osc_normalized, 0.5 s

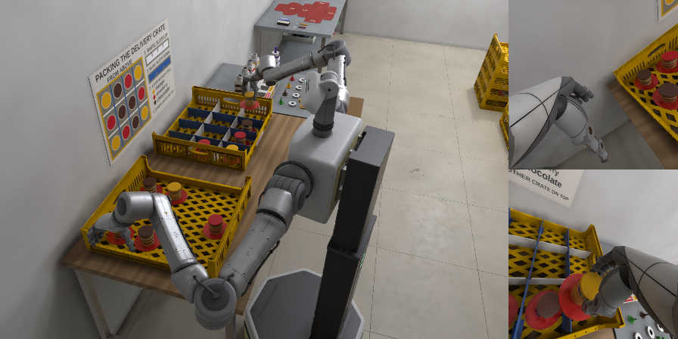R 629 -608 961, 0 2 -100, 93 -36 -1, 51, tips 13 15 134, 26 82 135, 7 82 135, -11 47 60. L 506 521 1031, 0 0 -100, -99 -17 0, 104, tips 9 10 133, 25 -112 135, 6 -113 135, -11 -113 131. Base. Camera -248 1103 2032, 34 -70 -63, -89 -46 2

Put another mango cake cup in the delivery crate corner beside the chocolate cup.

[0.062, -0.361, -0.393, -0.007, -0.008, -0.090, 0.31, 0.000, 0.000, 0.000, 0.000, 0.000, 0.000, 0.000, 0.000, 0.000, 0.000, 0.000, 0.000, 0.001, -0.002, 0.000, 0.000, 0.000, 0.000, -1.00, 0.000, 0.000, 0.000, 0.000, 0.000, 0.000, 0.000, 0.000, 0.000, 0.000, 0.000, 0.000, 0.000, 0.000, 0.000]
